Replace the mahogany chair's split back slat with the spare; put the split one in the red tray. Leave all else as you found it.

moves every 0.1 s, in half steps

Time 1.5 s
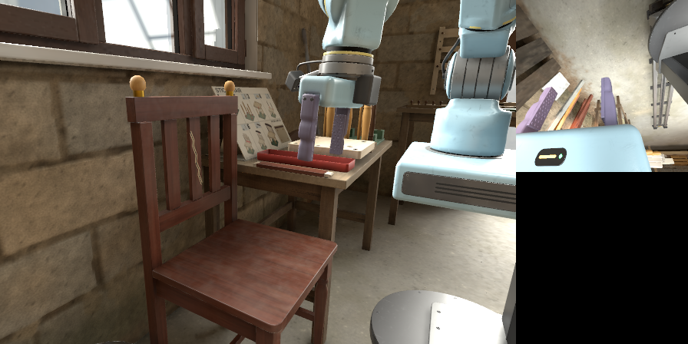C516 R527522357494600500563504577072e581412381

hold
R500494500
R500480500e500482500
R500464500e500464500
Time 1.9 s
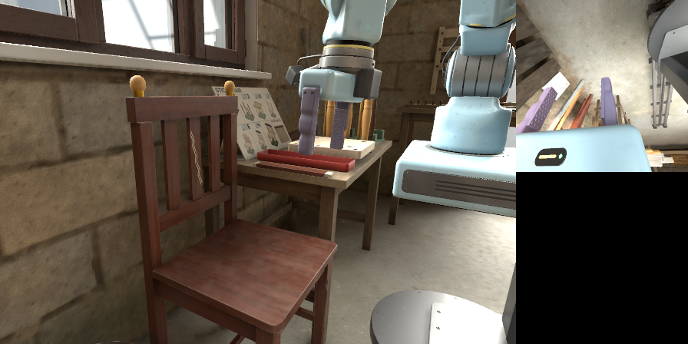C516 R527519357494600500563504577072e581411382

R500452500e501454501
R500450500e503454503
R500452500e501456501
R500462500e499460499
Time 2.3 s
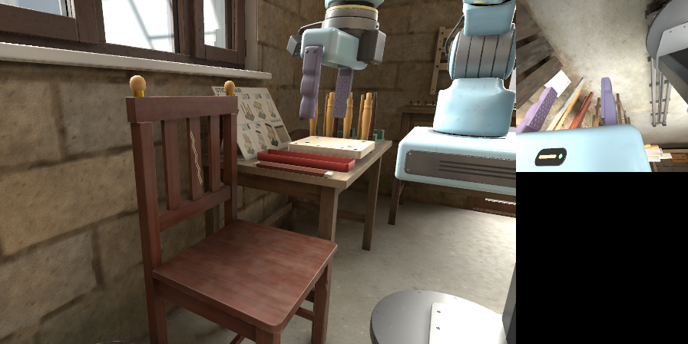C516 R527509357494600500563504577072e582401382

R500474500e494466495
hold
hold
hold
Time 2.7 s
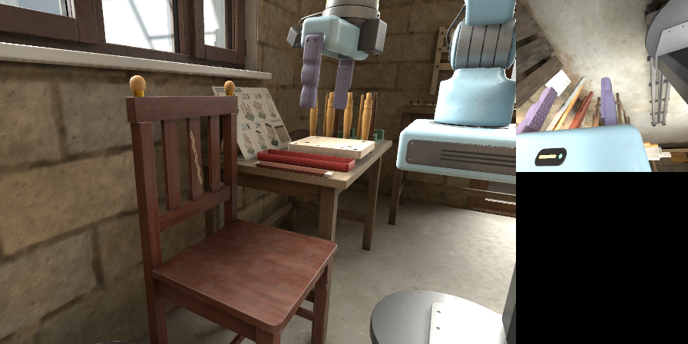C516 R527507357494600500563504577072e581396381

hold
hold
R494494522492520503494
R488490546483544504500
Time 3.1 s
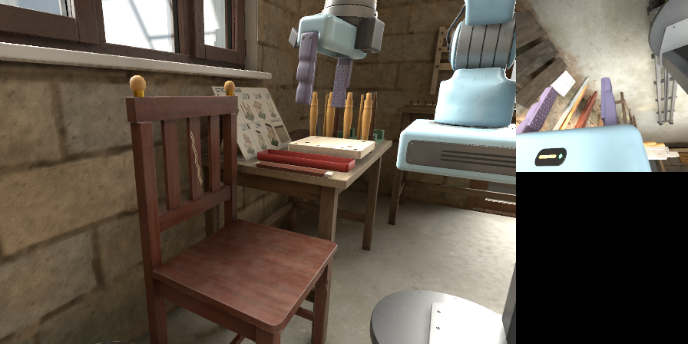C516 R526506360493600496571508570067e581396383

R486486570475562504500
R482484580469574502500
R481482587464580498500e485468586
R481482587463578496500e484472590
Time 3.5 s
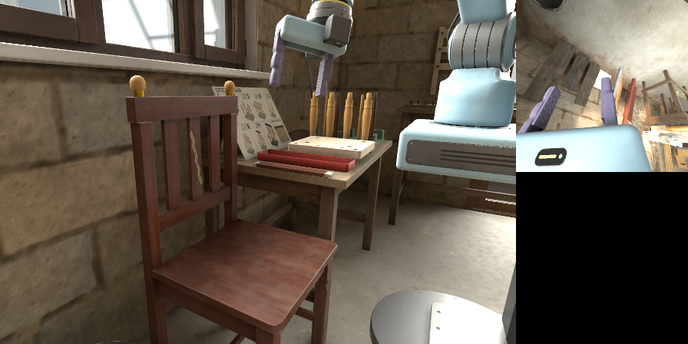C516 R522502377486597479596519519066e578389398

R481482585463574494500e485478591
R482482583462570488500
R483482582461570484500
R482482586456572480500
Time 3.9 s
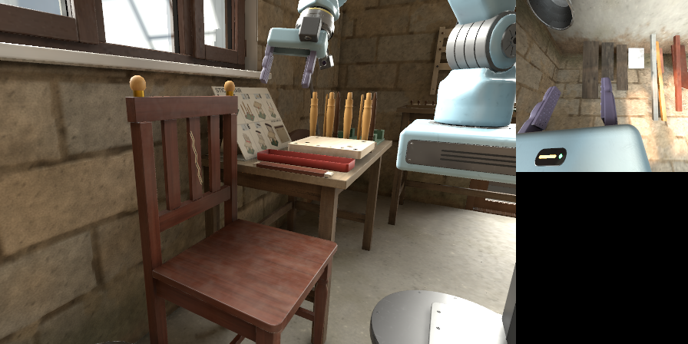C516 R518498395478590462592506462066e575385417

R481482587456570477500
R481482590456570471500
R481480593459570468500
R477482598463572470500e486506536
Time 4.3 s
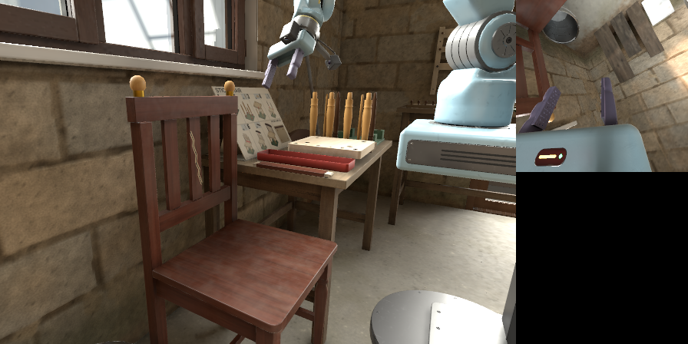C516 R514494415472580448558471424066e573385430

R477484600467574471500e489506530
R478484603470576471500e493504529
R478484606473578470500
R478486609477578469500
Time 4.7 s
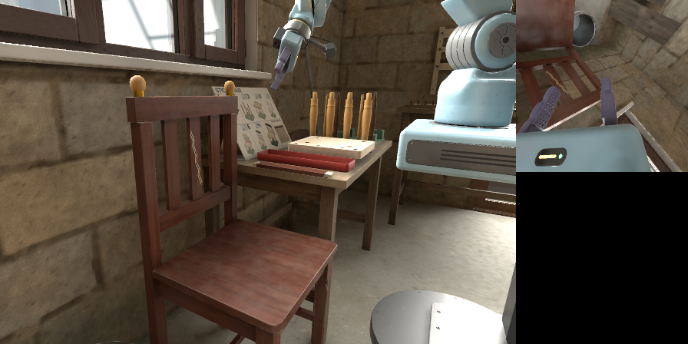C516 R509491438459577451499446416066e571386436

R478486609480578469500
R478486612484580470500
R478488612483582474500
R478488612482582478500e479512503
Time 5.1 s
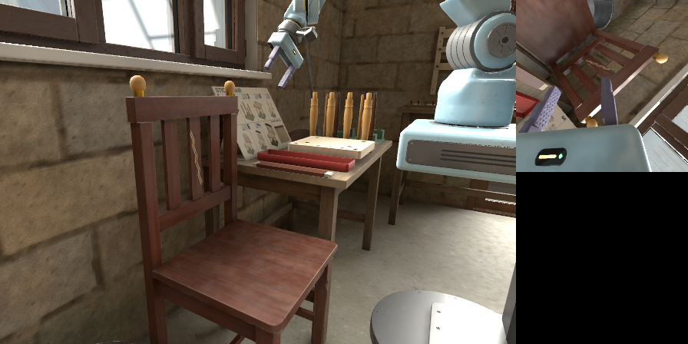C516 R504488462451581468443442442066e570387439

R472488612479584484500e472518502
R468488605477584490500e468522503
R462492603478586491500
R455494599480586493500
